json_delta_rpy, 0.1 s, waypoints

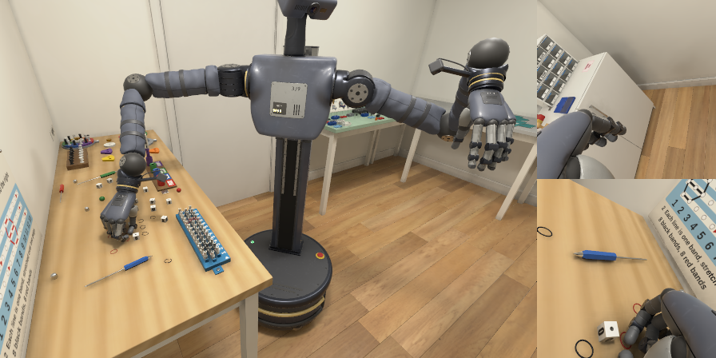R 542 -385 -2, 7 0 -100, 99 13 7, 0, tips 17 36 107, 18 58 108, 6 44 74, -10 40 66, -22 39 59. L 390 459 320, 0 0 -100, -100 0 0, 96, tips 15 12 123, 21 -106 124, 4 -106 125, -13 -107 122, -28 -104 102. Base. Camera 1032 163 530, -86 -21 -47, -25 97 3

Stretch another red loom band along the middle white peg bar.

{"right": {"position": {"x": -0.3, "y": 0.2, "z": -4.1}, "rotation": {"roll": 0.5, "pitch": 0.0, "yaw": 0.0}, "grip": 0.01, "thumb": {"thumb_x": 0.0, "thumb_y": -0.3, "thumb_z": 0.3}, "index": {"index_x": -0.1, "index_y": 0.1, "index_z": -0.6}, "middle": {"middle_x": -0.1, "middle_y": 0.1, "middle_z": -0.8}, "ring": {"ring_x": 0.0, "ring_y": 0.1, "ring_z": -0.4}, "little": {"little_x": 0.7, "little_y": 0.1, "little_z": -0.7}}, "left": {"position": {"x": -0.2, "y": 0.0, "z": 1.0}}, "base": {"forward": 0.2, "left": 0.0, "turn_left": 0.0}}
